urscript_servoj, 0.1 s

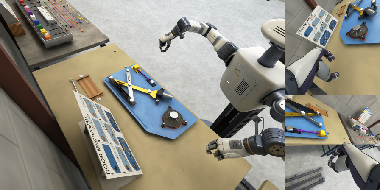R joints 119 107 -99 127 73 -80 36, 390 -481 143, 0 0 -100, 96 -29 0, 1, tips 15 36 124, 16 58 126, 7 45 63, -10 43 56, -22 42 51. L joints 59 87 -39 131 90 -71 21, 421 299 162, 0 -1 -100, -91 42 0, 47, tips 15 -16 124, 24 -78 125, 6 -78 125, -10 -41 66, -21 -39 60. Torso joints 616. Base. Camera 837 440 826, -21 -60 -77, -97 25 6
servoj([2.0794, 1.8740, -1.7212, 2.2201, 1.2719, -1.4040, 0.6254]) # right
rq_move(252) # right
set_thumb([0.015, 0.036, 0.124]) # right
set_index([0.016, 0.058, 0.126]) # right
set_middle([0.007, 0.045, 0.063]) # right
set_ring([-0.010, 0.043, 0.056]) # right
set_little([-0.022, 0.042, 0.051]) # right
servoj([1.0385, 1.5131, -0.6865, 2.2940, 1.5653, -1.2432, 0.3671]) # left
rq_move(131) # left
set_thumb([0.015, -0.016, 0.124]) # left
set_index([0.024, -0.078, 0.125]) # left
set_middle([0.006, -0.078, 0.125]) # left
set_ring([-0.010, -0.041, 0.066]) # left
set_little([-0.021, -0.039, 0.060]) # left
set_torso([0.616])
set_base([0.000, 0.000, 0.0000])

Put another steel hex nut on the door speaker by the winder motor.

servoj([2.0961, 1.7517, -1.7776, 2.3185, 1.2703, -1.3879, 0.7590]) # right
rq_move(255) # right
set_thumb([0.016, 0.047, 0.121]) # right
set_index([0.018, 0.046, 0.122]) # right
set_ring([-0.011, 0.043, 0.056]) # right
servoj([1.0407, 1.5109, -0.6851, 2.2924, 1.5669, -1.2468, 0.3670]) # left
rq_move(132) # left
set_torso([0.615])
set_base([0.000, 0.000, -0.0001])
